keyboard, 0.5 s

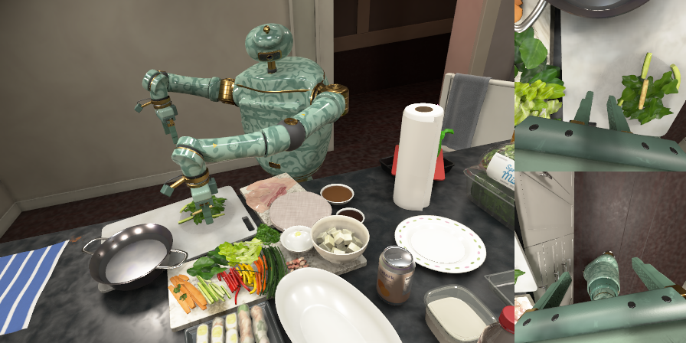R -400 464 1114, 0 100 0, -49 0 87, 110. L -215 553 699, 1 100 1, -29 -1 96, 26. Camera 614, -7 51 85, 99 13 0

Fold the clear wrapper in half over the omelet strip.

L> f16 s2
